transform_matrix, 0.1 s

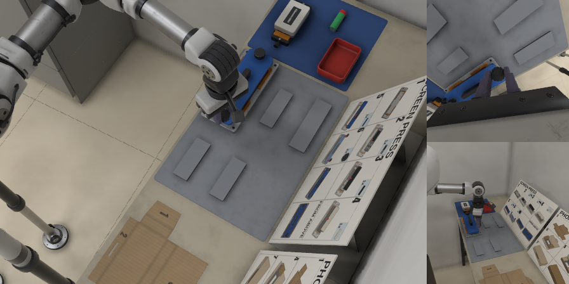R 684 -205 95, 0 0 -100, -100 -2 0, 27. Base. Camera 346 -746 1278, 21 38 -90, 81 -59 -6
matrix: 0.016 -1.000 -0.004 0.684 -1.000 -0.016 -0.002 -0.205 0.002 0.004 -1.000 0.095; gripper: 0.027
base: 0.000 0.000 0.000

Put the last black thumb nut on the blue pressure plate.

matrix: 0.153 -0.988 -0.003 0.692 -0.988 -0.153 -0.002 -0.178 0.001 0.003 -1.000 0.086; gripper: 0.017
